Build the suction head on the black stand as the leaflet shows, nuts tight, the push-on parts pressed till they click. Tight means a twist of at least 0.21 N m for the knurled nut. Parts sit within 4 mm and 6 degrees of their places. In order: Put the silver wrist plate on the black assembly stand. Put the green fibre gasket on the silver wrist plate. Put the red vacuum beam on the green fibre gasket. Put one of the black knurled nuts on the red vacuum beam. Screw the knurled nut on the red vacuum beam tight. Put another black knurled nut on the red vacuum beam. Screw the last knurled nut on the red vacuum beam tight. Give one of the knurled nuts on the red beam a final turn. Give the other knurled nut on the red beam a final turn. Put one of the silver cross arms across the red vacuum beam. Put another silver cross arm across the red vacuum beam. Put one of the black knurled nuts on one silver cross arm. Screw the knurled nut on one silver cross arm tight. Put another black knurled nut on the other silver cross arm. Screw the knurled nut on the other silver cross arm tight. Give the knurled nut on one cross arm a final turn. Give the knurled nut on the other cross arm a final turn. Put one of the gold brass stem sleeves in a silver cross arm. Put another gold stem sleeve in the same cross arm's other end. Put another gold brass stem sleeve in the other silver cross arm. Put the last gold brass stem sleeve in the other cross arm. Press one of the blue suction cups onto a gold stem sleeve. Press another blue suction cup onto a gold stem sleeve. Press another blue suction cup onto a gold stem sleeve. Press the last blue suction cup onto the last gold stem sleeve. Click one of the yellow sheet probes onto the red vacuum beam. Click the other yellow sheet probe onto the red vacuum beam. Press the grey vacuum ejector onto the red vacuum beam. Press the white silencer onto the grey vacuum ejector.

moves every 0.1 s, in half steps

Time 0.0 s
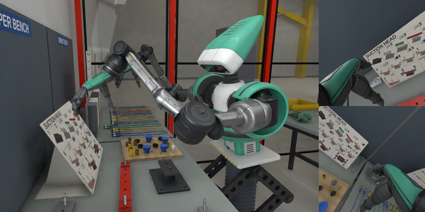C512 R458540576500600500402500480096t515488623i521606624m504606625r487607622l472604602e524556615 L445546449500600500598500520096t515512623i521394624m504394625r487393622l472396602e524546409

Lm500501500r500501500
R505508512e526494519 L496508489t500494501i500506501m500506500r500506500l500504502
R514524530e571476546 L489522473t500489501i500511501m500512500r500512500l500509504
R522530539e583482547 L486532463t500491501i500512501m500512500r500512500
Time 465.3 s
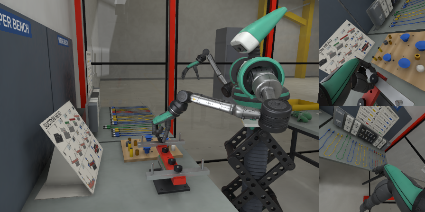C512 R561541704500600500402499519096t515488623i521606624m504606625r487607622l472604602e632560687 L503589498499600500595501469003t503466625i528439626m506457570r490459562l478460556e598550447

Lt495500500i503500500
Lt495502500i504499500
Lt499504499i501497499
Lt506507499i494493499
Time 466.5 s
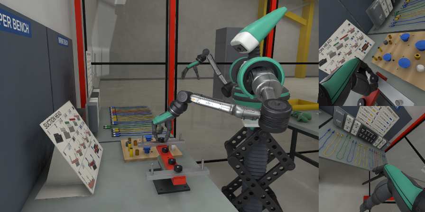C512 R561541704500600500402499519096t515488623i521606624m504606625r487607622l472604602e632560687 L503590498499600500595501469011t516472624i516435625m506457570r490459562l478460556e598550447

Lt496488497i503512497
Lt495487497i504513496
Lt495486497i505513496
Lt495485498i505514497
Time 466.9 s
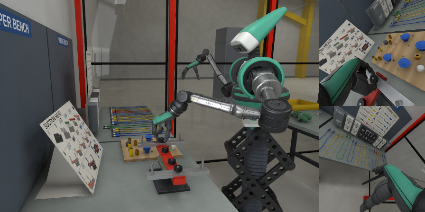C512 R561541704500600500402499519096t515488623i521606624m504606625r487607622l472604602e632560687 L503590498499600500595501470010t511471624i521435625m506457570r490459562l478460556e598550447

Lt496484498i504515497
Lt497483498i502515497
Li499515496
Lt498490498i499510497
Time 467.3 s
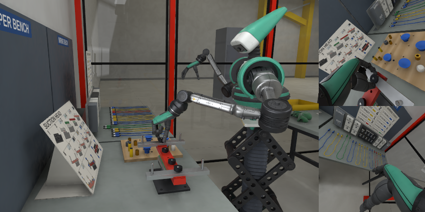C512 R561541704499600500402499519096t515488623i521606624m504606625r487607622l472604602e632560687 L503589498499600500595501470006t506468626i529438626m506457570r490459562l478460556e598550447

Lt494496498i502504498
Lt491499498i504500499
Lt494501499i502498500
Lt502505500i495494500
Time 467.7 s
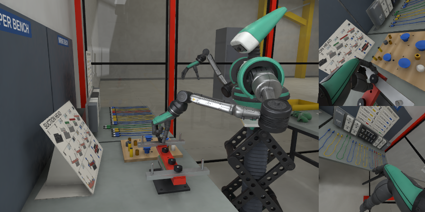C512 R561541704500600500402499519096t515488623i521606624m504606625r487607622l472604602e632560687 L503590498499600500595501469006t498468624i532437626m506457570r490459562l478460556e598550447

Lt511508500i489492500
Lt515507500i486493500
Lt499499500i501501500
Lt501500500i499500500m500500502r500500501l500500501
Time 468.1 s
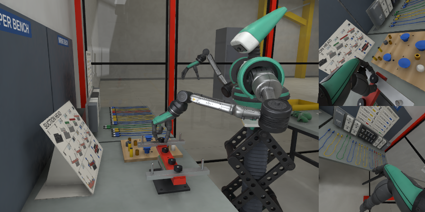C512 R561541704500600500402499519096t515488623i521606624m504606625r487607622l472604602e632560687 L503590498499600500595501469016t510475625i521431626m506457570r490459562l478460556e598550447

Lt505502500i494499500m500500504r500500502l501501503
hold
Lr500500502l501501502
L500490500r500500502l500500501
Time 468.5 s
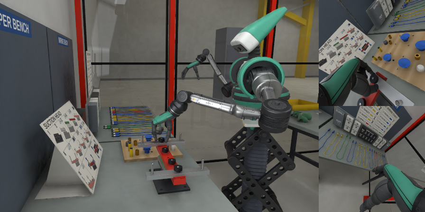C512 R561541704500600500402499519096t515488623i521606624m504606625r487607622l472604602e632560687 L503590498499600500595501469018t514476625i515430626m506457574r490460565l479461559e598550447

L500472500
L502456501
L502452501
L500460500
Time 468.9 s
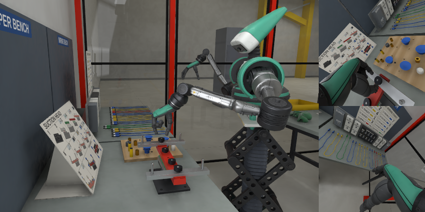C512 R561541704500600500402499519096t515488623i521606624m504606625r487607622l472604602e632560687 L503581498499600500595501469018t515476625i515430626m506457574r490460566l479461559e597548447

L500480500
hold
hold
Lt500501500i500499500
Lt500508501i501491501m499501508
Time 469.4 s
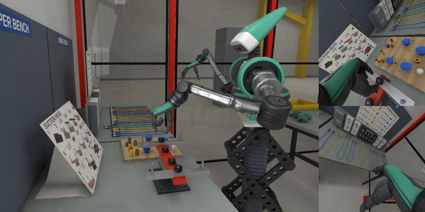C512 R561541704500600500402499519096t515488623i521606624m504606625r487607622l472604602e632560687 L503580498499600500595501469019t514477625i515429626m506457575r490460566l479461559e597547447

Lt501517501i502480501m498489531
Lt501527500i506472500m499460547
Lt501526498i507477498m500446539
Lt500518497i506486497m502455517
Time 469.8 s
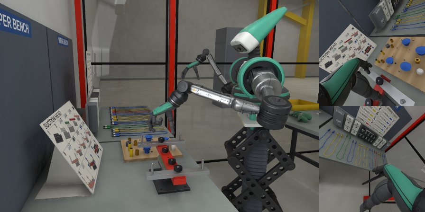C512 R561541704500600500402499519096t515488623i521606624m504606625r487607622l472604602e632560687 L503580498499600500595501469086t516506625i522398626m505412626r490460566l479461559e597547447

Lm502479502
Lm501487499
hold
L501494496t500495501i500506501m500507500
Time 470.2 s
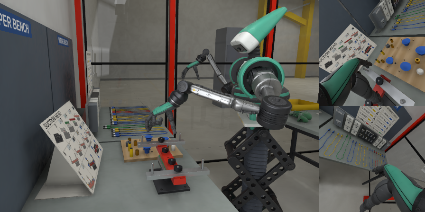C512 R561541704500600500402499519096t515488623i521606624m504606625r487607622l472604602e632560687 L503580498499600500595501469096t515512623i524395625m507395625r490460566l479461559e597547447

L504486485500498500500t500489501i500511501m500512500
L507478469500496500500t500487501i500511500m500512500
L511476449500490500500t500488500m500511500
L513478433498484499500t500489500i500507499m500512500
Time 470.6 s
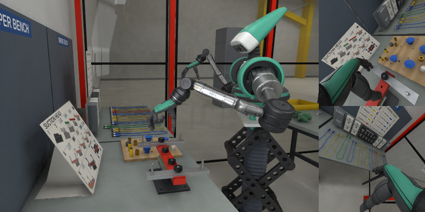C512 R561541704500600500402499519096t515488623i521606624m504606625r487607622l472604602e632560687 L504576492499600501596501473074t515498625i524408626m506410625r490460566l479461559e600550447

L517482423500482497500t500488500i500511500m500512500
L518484419500482497500t500488500i500512500m500511500
L517488416498482499500t500490500i500512500m500505500
L517492416498482499500t500498500i500505500m500504500
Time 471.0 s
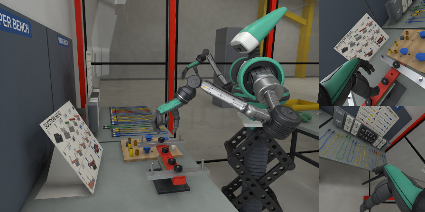C512 R561541704500600500402499519096t515488623i521606624m504606625r487607622l472604602e632560687 L507572473500600500599500487044t515482625i524424625m506424625r490460566l479461559e606556449

L517494416498482499500t500498500i500504500
L516498417498480499500t500496499i500503499m500504499
L516500417500480500500t500499500i500501500m500501500e520508504
L517504416498482499500t500499500
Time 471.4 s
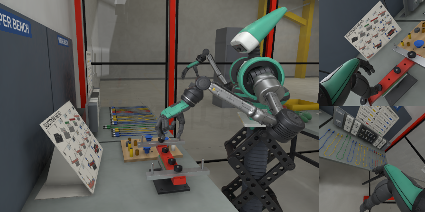C512 R561541704500600500402499519096t515488623i521606624m504606625r487607622l472604602e632560687 L511572456500600501600500501040t515481624i524426625m506426625r490460566l479461559e610560450

L518506419498482499500
L516514420498482499500
L516520420500482500500
L515528425500482500500
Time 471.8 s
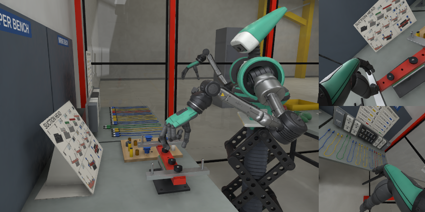C512 R561541704500600500402499519096t515488623i521606624m504606625r487607622l472604602e632560687 L514575439500600501599500514040t515481624i524425625m506426625r490460566l479461559e613562451

L514538436498484499500
L510542454497488500500
L505538475
L500528490
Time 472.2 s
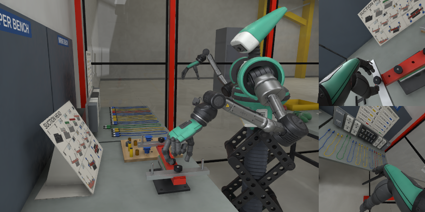C512 R561541704500600500402499519096t515488623i521606624m504606625r487607622l472604602e632560687 L516583430500600500598500521040t515481624i524425625m506426625r490460566l479461559e615564453

hold
hold
L500498500500500500500
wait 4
L500510500
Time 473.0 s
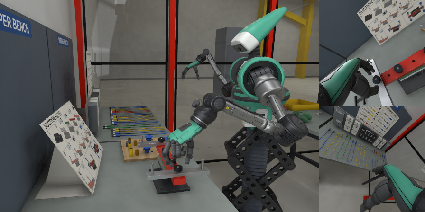C512 R561541704500600500402499519096t515488623i521606624m504606625r487607622l472604602e632560687 L516584430500600500598500521040t515481624i524425625m506426625r490460566l479461559e615565453

L498520499
L498526499
L498522499
L500514500
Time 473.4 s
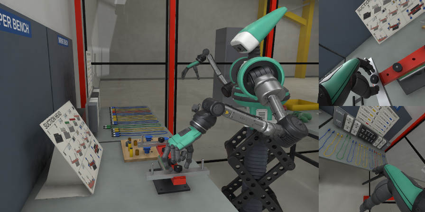C512 R561541704500600500402499519096t515488623i521606624m504606625r487607622l472604602e632560687 L515589430500600500598500521040t515481624i524425625m506426625r490460566l479461559e616566454

hold
hold
hold
Lt500495500i500506500m500506500
Lt500489500i500511500m500511500
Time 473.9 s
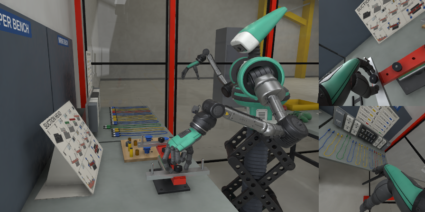C512 R561541704500600500402499519096t515488623i521606624m504606625r487607622l472604602e632560687 L515590430500600500598500521037t515480624i524427626m506427625r490460566l479461559e616566454

Lt500488500i500512500m500512500
Lt500494500i500506500m500506500
Lt500499499i500501499m500501499
Lt501488496i499506498m500506497r500500499l500500499
Lt502476492i498512496m499512495r500500497l500500497
